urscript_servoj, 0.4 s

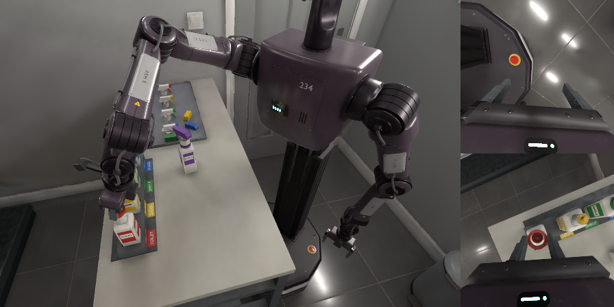R joints 115 19 -127 75 -73 12 14, 621 -212 1043, 20 -25 -95, -78 -63 0, 40. L joints -22 21 -58 34 8 -6 59, -58 280 445, -1 0 -100, 0 100 0, 110. Torso joints 780. Base. Camera 710 281 1625, -54 -48 -69, -67 75 0
servoj([2.0010, 0.3284, -2.2250, 1.3068, -1.2671, 0.2024, 0.2399]) # right
rq_move(161) # right
servoj([-0.3864, 0.3597, -1.0088, 0.5989, 0.1357, -0.0982, 1.0290]) # left
rq_move(0) # left
set_torso([0.780])
set_base([0.000, 0.000, 0.0000])

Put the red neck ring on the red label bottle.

servoj([1.9674, 0.3257, -2.2294, 1.2996, -1.2442, 0.1789, 0.2494]) # right
rq_move(252) # right
set_base([0.000, 0.000, -0.0001])
